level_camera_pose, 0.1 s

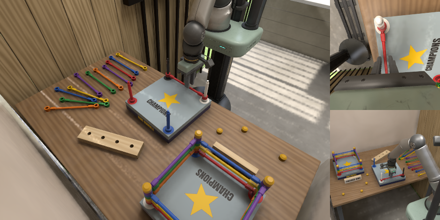R 93 562 658, 0 100 0, -71 0 -70, 20. Base. Camera 654, -2 74 67, 100 2 0
R523640414500600500429500430020 B500500500

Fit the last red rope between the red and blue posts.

R523629414500600500429500430020
